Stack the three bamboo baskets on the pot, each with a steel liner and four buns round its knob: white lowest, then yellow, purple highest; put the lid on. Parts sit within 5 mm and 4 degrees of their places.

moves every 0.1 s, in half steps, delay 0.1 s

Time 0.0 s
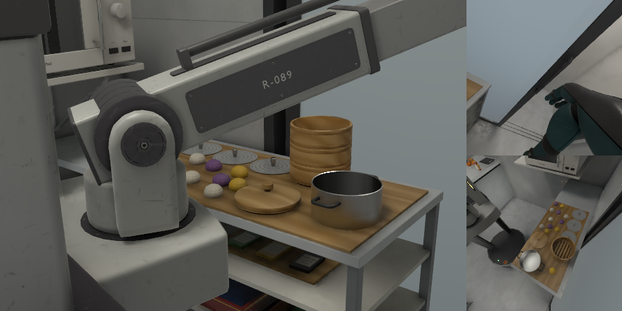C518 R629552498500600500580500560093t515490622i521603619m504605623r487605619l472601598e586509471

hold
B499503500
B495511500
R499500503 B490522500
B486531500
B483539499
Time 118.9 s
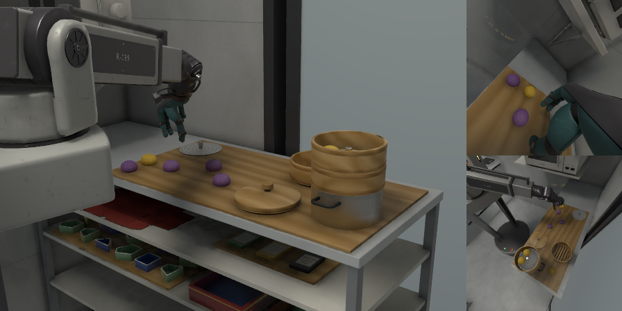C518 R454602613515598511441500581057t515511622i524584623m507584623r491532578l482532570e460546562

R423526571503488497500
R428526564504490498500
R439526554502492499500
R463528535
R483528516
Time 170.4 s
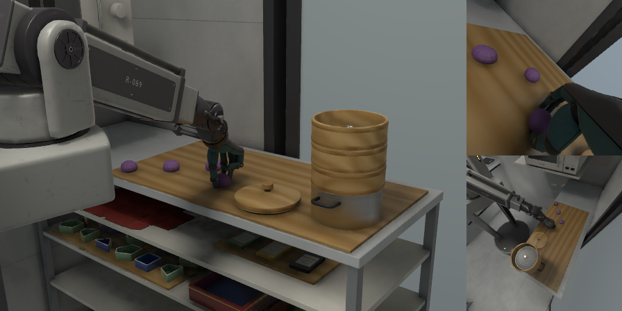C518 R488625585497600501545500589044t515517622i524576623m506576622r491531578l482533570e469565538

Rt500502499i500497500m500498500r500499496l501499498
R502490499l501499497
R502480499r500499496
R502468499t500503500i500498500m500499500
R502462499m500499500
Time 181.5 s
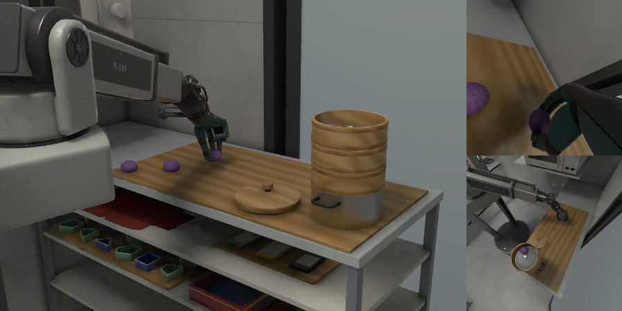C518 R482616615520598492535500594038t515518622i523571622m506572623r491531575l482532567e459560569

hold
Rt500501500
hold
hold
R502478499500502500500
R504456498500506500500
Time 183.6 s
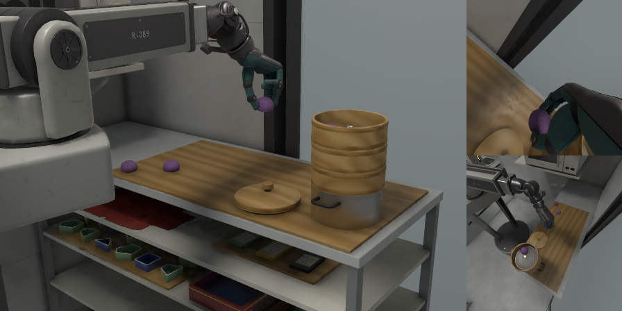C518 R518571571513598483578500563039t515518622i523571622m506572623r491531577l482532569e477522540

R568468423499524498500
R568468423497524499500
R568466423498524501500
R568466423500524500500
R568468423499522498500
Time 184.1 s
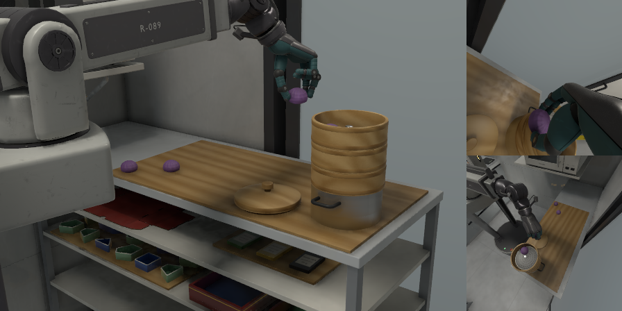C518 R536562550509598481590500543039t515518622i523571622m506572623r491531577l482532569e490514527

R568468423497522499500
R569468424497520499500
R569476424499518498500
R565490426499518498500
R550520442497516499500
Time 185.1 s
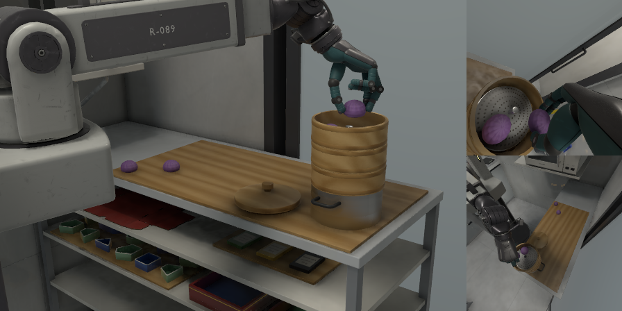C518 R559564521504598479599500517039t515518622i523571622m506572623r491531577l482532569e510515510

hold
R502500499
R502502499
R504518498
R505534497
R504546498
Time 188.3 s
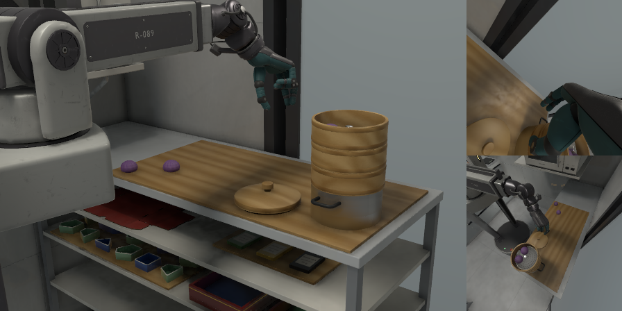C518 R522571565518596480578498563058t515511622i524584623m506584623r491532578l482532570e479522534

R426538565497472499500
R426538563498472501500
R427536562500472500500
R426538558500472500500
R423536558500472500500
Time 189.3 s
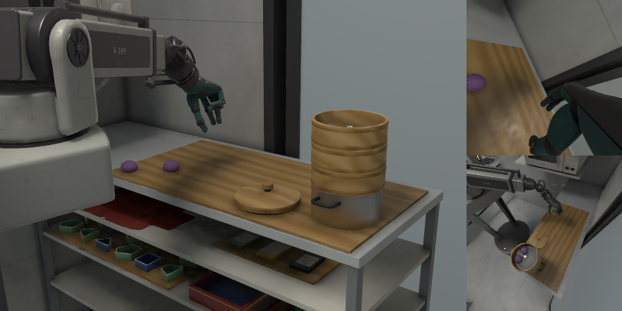C518 R479591599530595489537499593058t515511622i524584623m506584623r491532578l482532570e451539553

R420538552500480500500
R422536551501482502500
R427540547501484502500
R442550538500490500500
R462556527
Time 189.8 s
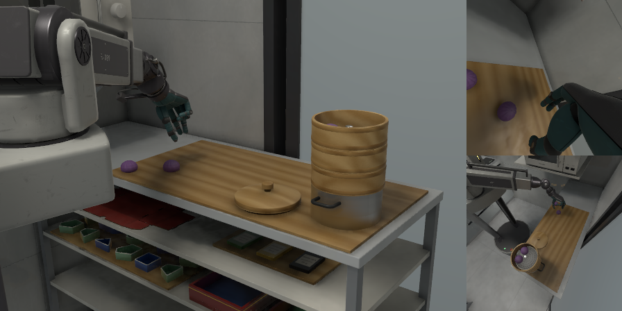C518 R457602613532594494520500598058t515511622i524584623m506584623r491532578l482532570e436547564

R483546515
R497534503
R502516499
hold
hold
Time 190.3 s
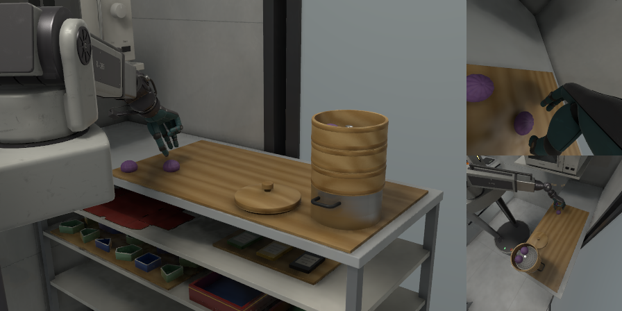C518 R451612616532594494519500598058t515511622i524584623m506584623r491532578l482532570e431556568

R504514498
R505532497
R506542499
R504546500t500502500i500501500m500498500
R502540499t500505500i500498500m500495500
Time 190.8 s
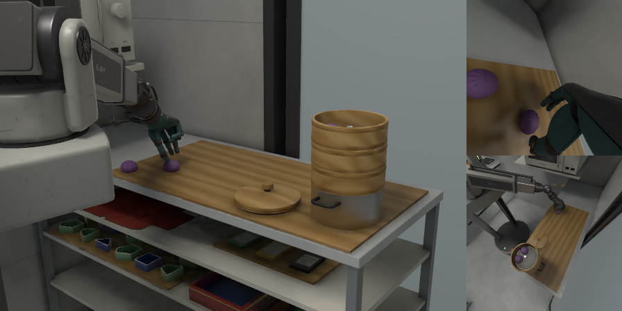C518 R452618616532594494518500598058t515511622i524584623m506584623r491532578l482532570e432561568

R502528499i500494500m500495500
R502512499i500491500m500495500
Rm500496500
Rt500501500i500500499m500497500
Rt500502500i500499500
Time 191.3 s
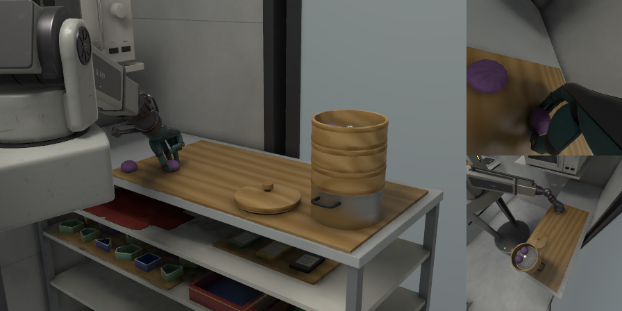C518 R452625616532594494519500598046t515516622i524577623m506577623r491532578l482532570e432567568

Rt500503500
Rt500499500i500499500m500499500
Rt500503500i499498500m500497500r500499498l501500499
Ri499497499m500496499r500499496l501499498
R502490499l501499497
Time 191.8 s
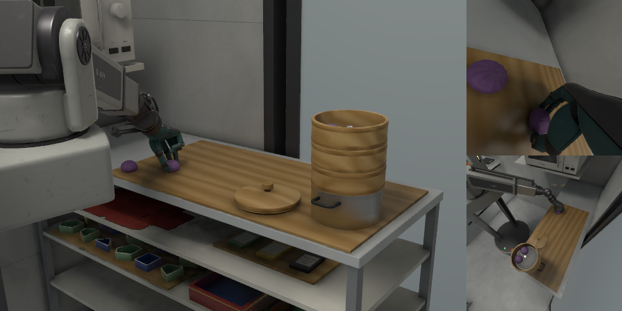C518 R452624616532594494519500598043t515517622i524576623m506574623r491531578l482532570e432567568

R502480499r500499496
R502468499t500503499
R504462500m500499500l501500499
R504466498
R502474499
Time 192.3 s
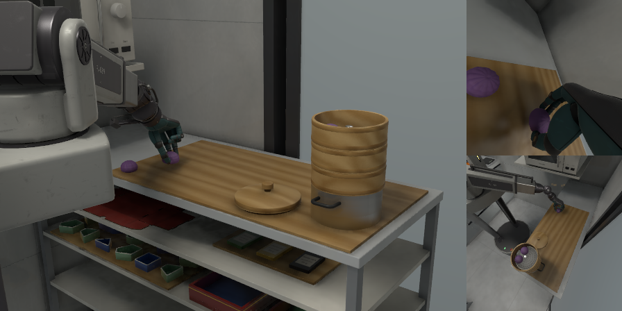C518 R452617616532594494519500598039t515519622i523574622m506573622r492530574l482531566e432561568

R502486499t500501500
R503494501l501500501
Rr500500501
Rt501500500l500501502
hold
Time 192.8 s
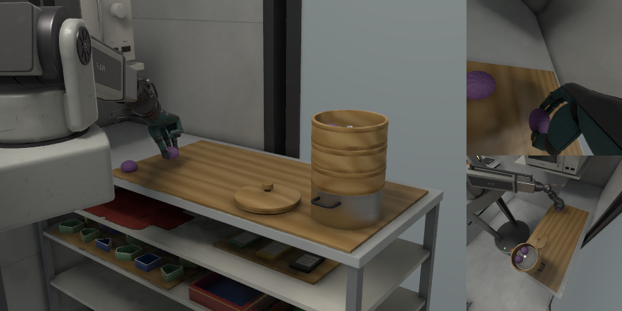C518 R452615616532594494519500598040t515519622i523574622m506573622r492530574l482531567e432558567

Ri500500501
Rt500501500
Rt500502500i500499500
Ri500498500
hold
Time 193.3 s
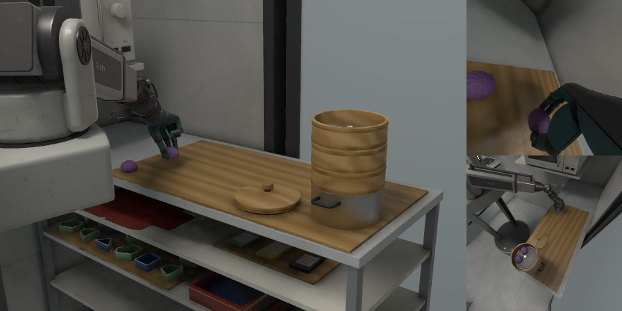C518 R452615616532594494519500598040t516518622i523575623m506572622r492531575l482532568e432558567

R509496496
R525488488501498502500l501500501
R545476477r500500501
R562464467500498500500
R576458460500496500500l500500501
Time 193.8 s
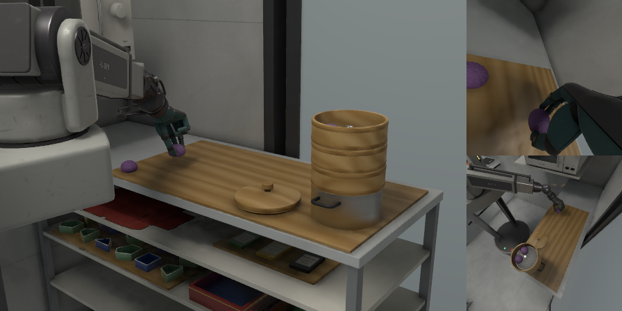C518 R458611613532595495518500598040t516518622i523574623m506572622r492531576l482532568e436556565

R586454456
R589452455500496500500
R588452453
R589450455499496498500
R588452453499494498500
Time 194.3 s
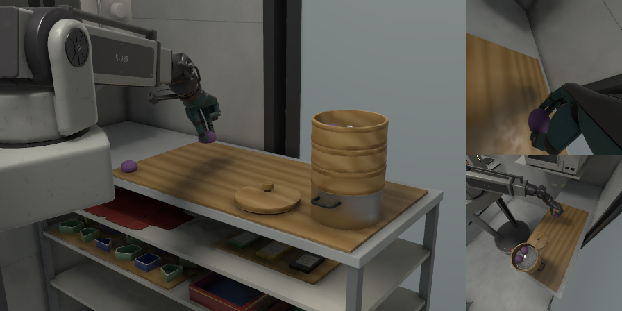C518 R481598600532595496514500599040t516518622i523574623m506572622r492531576l482532569e455545553

R588452453500494500500
R587452451500496500500
R587452449499496498500
R585450445499494498500
R584450444500494500500
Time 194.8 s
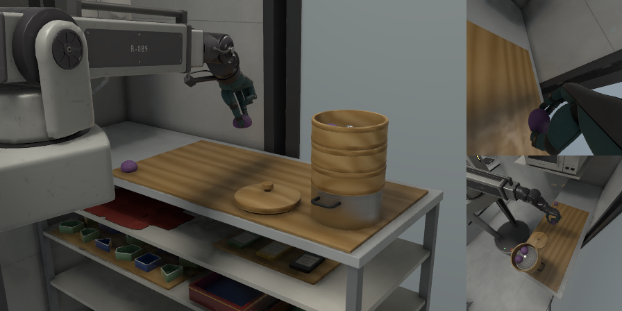C518 R505585587532595498508500600040t516518622i523574623m506572622r492531576l482532569e475534541

R582452444500496500500
R581452443497496499500
R581452441497494499500l501501501
R580452439500494500500
R578450435500496500500
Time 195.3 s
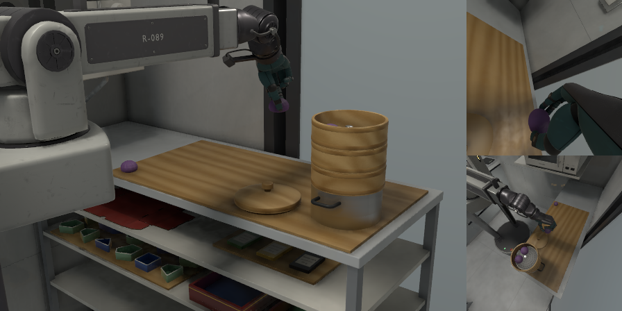C518 R526571571532595499503500600040t516518622i523574623m506572622r492531577l482532569e494523528

R575452434500496500500l500500501
R575452434500494500500
R575452434
R573452433499496498500
R573452433499494498500
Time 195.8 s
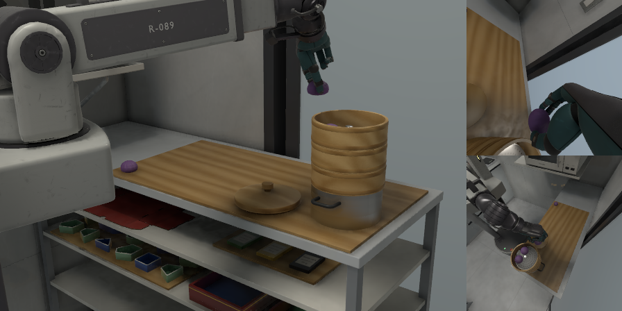C518 R547557553532595501498499600040t516518622i523574623m506572622r492531577l482532569e512512513

R574454431498496501500
R574466431498496501500
R573494433
R563526445500498500500
R538558467500496500500
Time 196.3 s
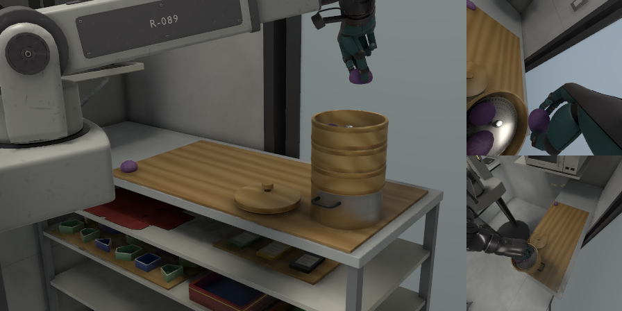C518 R566550535532595503494499600040t516518622i523574623m506572622r492531577l482532569e531504498

R516572486
R505558496
R500538500
hold
hold
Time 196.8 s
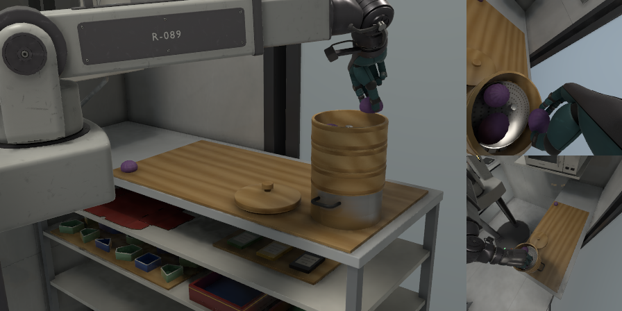C518 R569565531532595503492500600040t516518622i523574623m506572622r492531577l482532569e536517494

hold
hold
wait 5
R499518503
R497536503
R498548501
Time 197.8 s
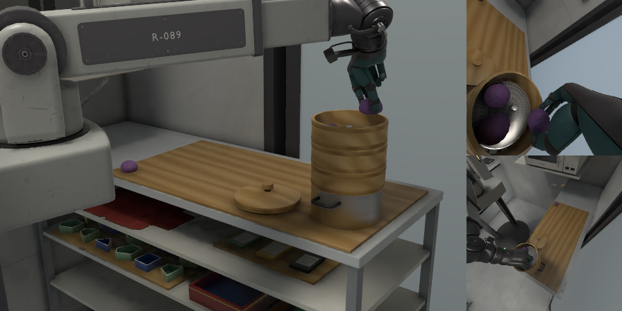C518 R569566532532595503492500600040t516518622i523574623m506572622r492531577l482532569e536518494

R500552500
R500544500t499500500i500501500m500501501
R501532502t499498500i500504500m500505501r500500501
R503518501t500497500i500506500m500507500r500501501l500501501
R502504499t500497500m500506500
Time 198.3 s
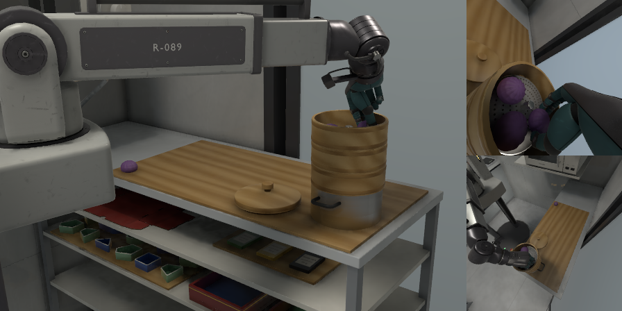C518 R568578532532595503492500600042t515517622i523576623m506574623r492531577l482532569e535528495

hold
hold
hold
hold
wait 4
R496480500
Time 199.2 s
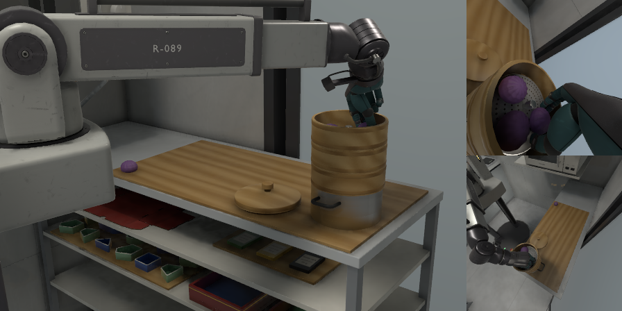C518 R569578532532595503492500600050t515515622i523580623m506580623r492532578l482533570e535528495

R487456500t500499500i500501500m500502500
R483432501t500496500i500504500m500504500
R480418505499500503500
R465420520500500504500
R448436540501500506500
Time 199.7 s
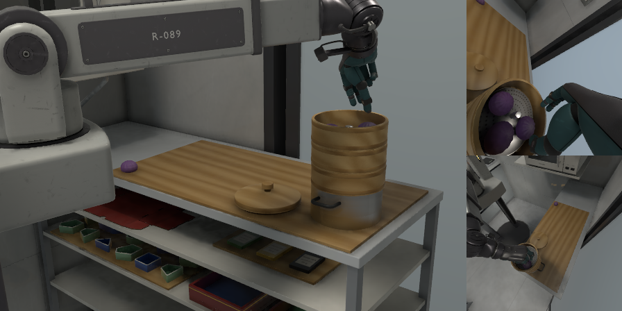C518 R564562533531595503492500600057t515512622i523583623m506583623r492532578l482533570e532517495

R433474555501500506500
R423510562501500506500
R419530564501502506500
R419534564502502508500
R421536563502500508500
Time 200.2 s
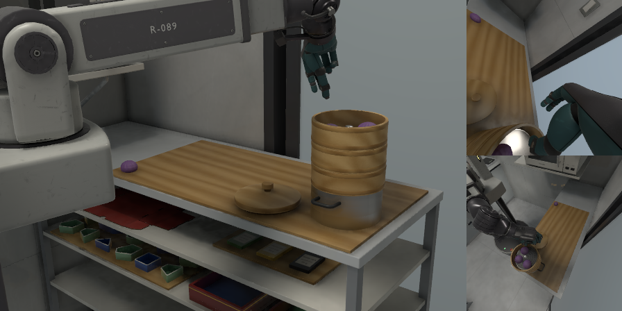C518 R543561549526597502493499600058t515511622i523584623m506584623r492532578l482533570e517512506

R421536563503500507500
R420536561504502509500
R419534559502502510500
R419536559502500508500
R419534557502500508500
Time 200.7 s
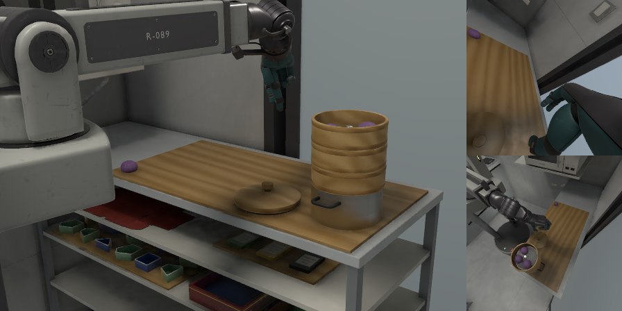C518 R521570566519598503495498600058t515511622i523584623m506584623r492532578l482533570e500520519

R416534556502500510500
R416534556502502510500
R417536554502502510500
R416536552502500510500
R413536551502500510500
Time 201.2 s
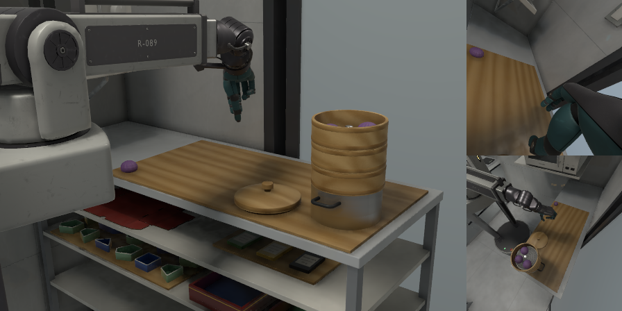C518 R497580581511599504496496600058t515511622i523584623m506584623r492532578l482533570e483528530

R413534549502502510500
R414534546502502510500
R413534545502500508500
R410536544502500508500
R410534544502502510500
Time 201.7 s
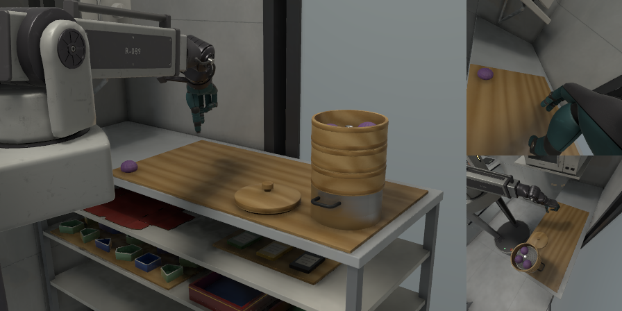C518 R471590595504600505497495600058t515511622i523584623m506584623r492532578l482533570e466537541

R409534542502502510500
R411534541502500508500
R409534542502500508500
R409534542502500508500
R408534540502500508500
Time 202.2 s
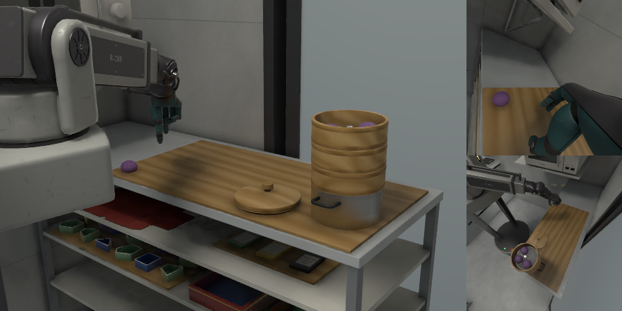C518 R445600607497600506499494600058t515511622i523584623m506584623r492532578l482533570e447545551

R410534539501502506500
R418532538
R431532532502500504500
R456532520
R482530508
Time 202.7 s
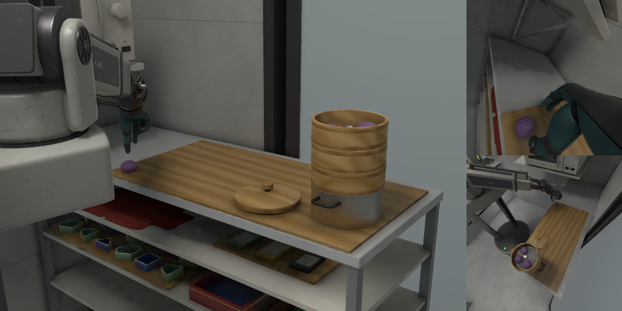C518 R423609617493600507500493600058t515511622i523584623m506584623r492532578l482533570e430553561

R496518502501500502500
hold
hold
hold
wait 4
R504514500
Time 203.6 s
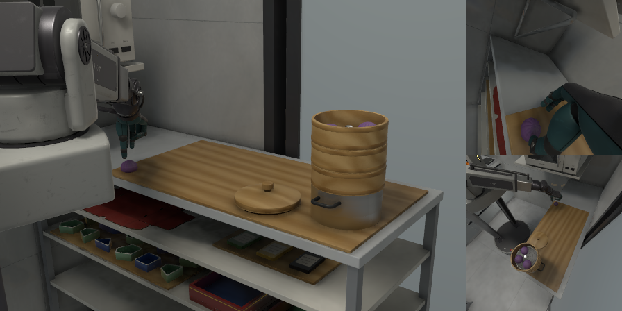C518 R421612617492599507500493600058t515511622i523584623m506584623r492532578l482533570e428557562

R507530501
R507542501
R506546499t500502500m500498500
R504538498t500506500i500497500m500495500
R503526501i500494500m500495500
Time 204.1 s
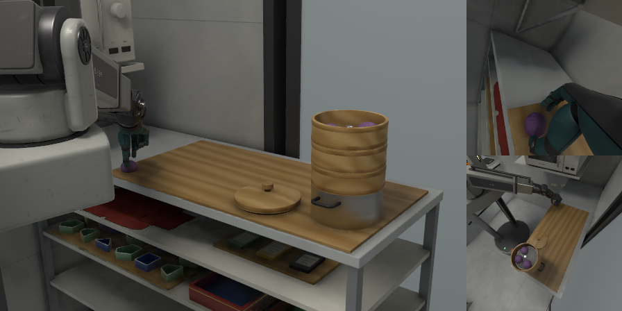C518 R422621617492599507500493600057t515511622i523584623m506583623r492532578l482533570e429564563

R502514499t500504500i500492500m500495500
R502502499i500498500m500496500
R502498499i500498500
R503500501t500501500i500498500
Rt500502500
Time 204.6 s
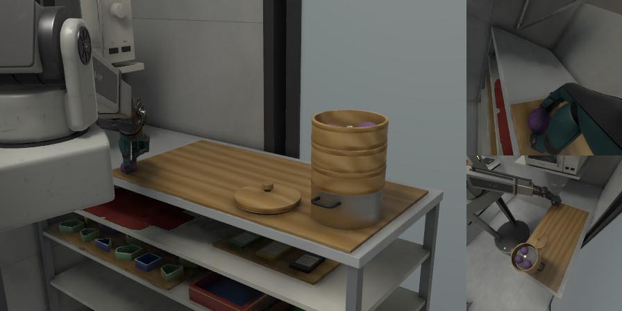C518 R422625617492599507500493600046t515516622i523578623m506577623r492532578l482533570e428567563

R502498499t500501499i500497499m500497499
R502498499t500503499i500496499m500496499r500499497l501499499
Rr500499496l501499498
R504490500i500498500r500499496l501499497
R504478498r500499497
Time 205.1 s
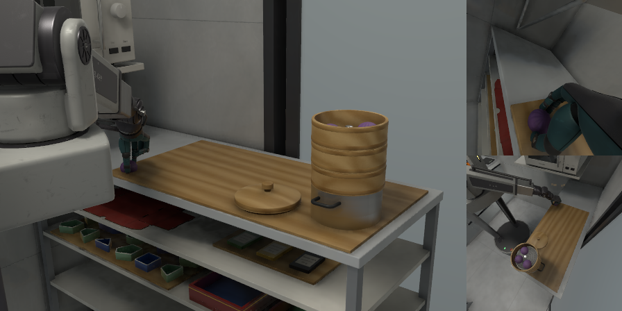C518 R422625617492599507500493600041t515518622i524574622m506573622r492531576l482532569e428567563

R502468499
R502462499r500499498l501500499
R503464501i500498500
R502474499
R502486499i500499500
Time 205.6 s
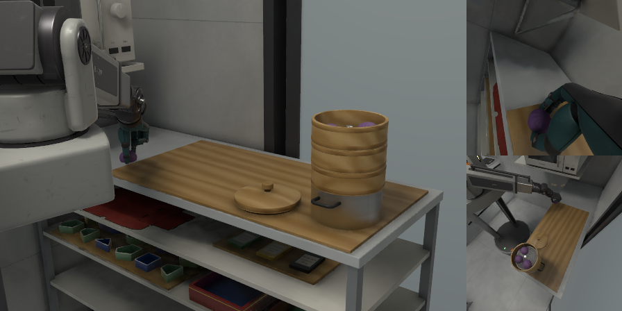C518 R422616617492599507500493600040t515518622i524573623m506573622r492530574l482531566e429560562

hold
Rt500501500m500499500r499500500l500500501
Rr499501501l500500502
R503496501
R506478499500504500500t500501500r500501501l501501502
R512460497500508500500r500500501
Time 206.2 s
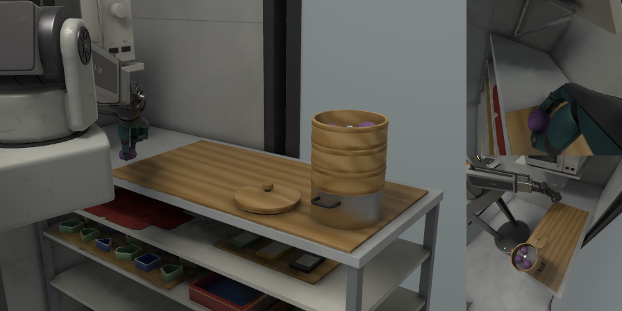C518 R422615617492599507500493600040t515518622i524573623m506573623r491530575l482531567e428559562

R531446490501512502500
R555440486501514502500t500501500l500500501
R577450480500518500500
R591462478500522500500
R597468475500524500500
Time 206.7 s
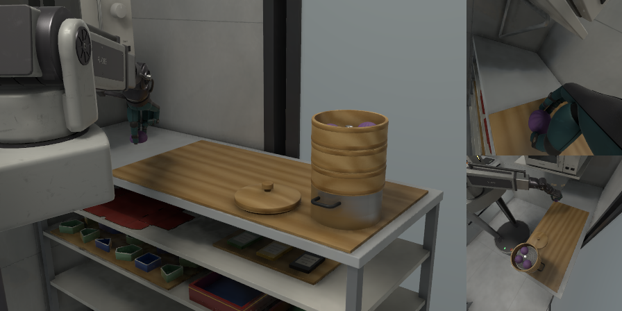C518 R433601614493599508512493599041t515517622i524573623m506573623r491531576l482532568e435548558

R600470474499526498500l501501501
R601470475499528498500
R598470474500528500500
R598470473500530500500r500500501
R599468472499532498500
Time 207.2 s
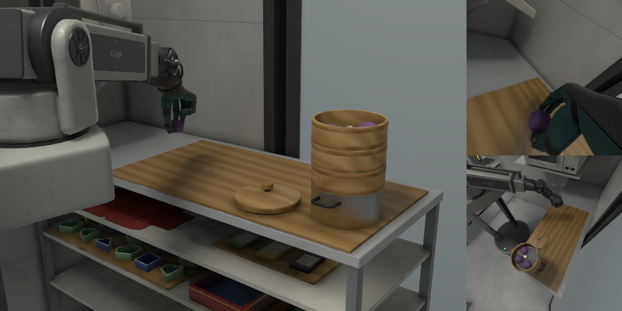C518 R460593607494599510536493593041t515517622i524573623m506573623r491531576l482532569e449541552

R598468468497532499500
R596470465499532498500r500500499
R595470463499532498500
R593470459499532498500
R592468455500532500500
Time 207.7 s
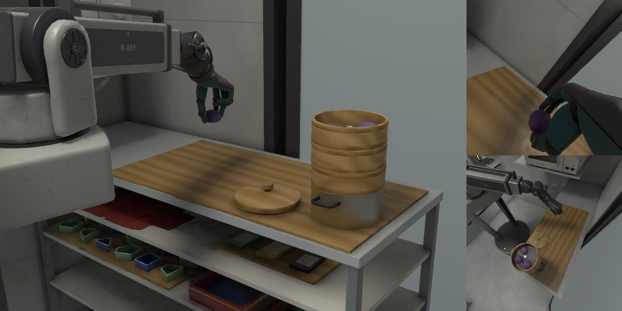C518 R486584598498599511562493578041t515517622i524573623m506573623r491531577l482532569e463534546

R590470452500532500500
R587470449499532498500
R585468445499532498500
R584468444499532498500
R582470440497530499500
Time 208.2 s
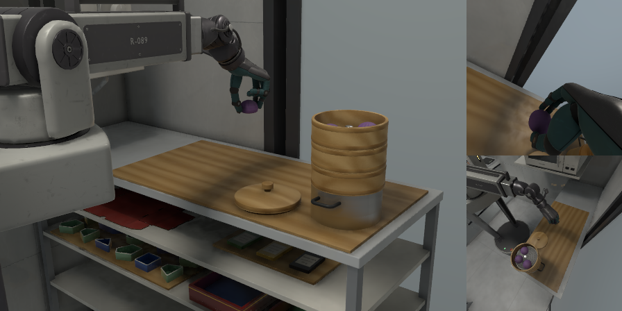C518 R509575585501599511582493556041t515517622i524573623m506573623r491531577l482532569e475527539

R581470436497530499500
R580470435499530498500
R577470434500528500500
R576470432500526500500
R576470430499526498500
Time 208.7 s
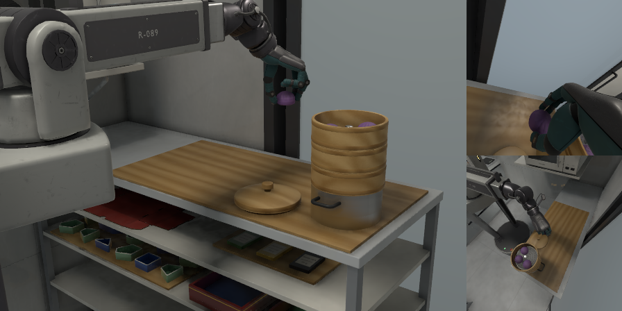C518 R531567567503599510595494532041t515517622i524573623m506573623r491531577l482532569e488520531

R576470430497524499500
R576470432497522499500
R575474433499520498500
R564494442500514500500
R552514454500508500500
